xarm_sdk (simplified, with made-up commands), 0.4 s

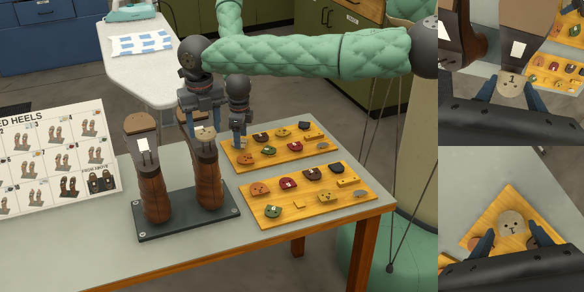R 602 -344 42, 0 0 -100, -80 -59 0, 72. L 869 -151 287, 0 1 -100, -94 33 1, 57. Base. Camera 1377 656 886, -46 -68 -57, -80 60 -7
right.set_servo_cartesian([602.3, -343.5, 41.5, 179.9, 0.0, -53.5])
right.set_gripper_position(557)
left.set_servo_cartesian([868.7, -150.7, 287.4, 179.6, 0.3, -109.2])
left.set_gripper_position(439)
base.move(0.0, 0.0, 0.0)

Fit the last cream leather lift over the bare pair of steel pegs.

right.set_servo_cartesian([601.8, -343.6, 32.3, 180.0, 0.0, -53.5])
left.set_servo_cartesian([868.9, -150.4, 274.2, 179.7, 0.2, -109.2])
left.set_gripper_position(357)
